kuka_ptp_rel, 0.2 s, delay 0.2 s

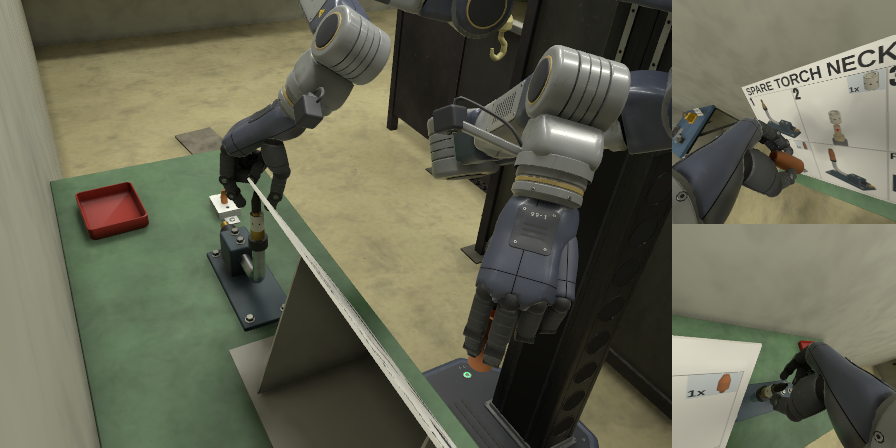R joints 16 103 -97 94 68 -96 113, 511 -68 189, 1 1 -100, 81 -59 0, 13, tips 15 27 124, 15 66 125, 6 44 74, -10 41 66, -22 39 59. L joints -55 64 63 128 -68 -92 -20, 402 269 206, 0 0 -100, -77 -64 0, 17, tips 15 -30 124, 24 -62 126, 6 -61 126, -10 -43 56, -22 -42 51. Torso joints 573. Base. Camera 720 545 607, -39 -72 -58, -89 45 4

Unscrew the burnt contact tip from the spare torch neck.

R: PTP_REL {A1 -6.27, A2 1.09, A3 -6.35, A4 -11.93, A5 11.74, A6 -4.11, A7 13.06}
L: PTP_REL {A1 -0.13, A2 -0.13, A3 0.10, A4 -0.01, A5 0.07, A6 0.07, A7 0.15}
L: GRIP(1.7)
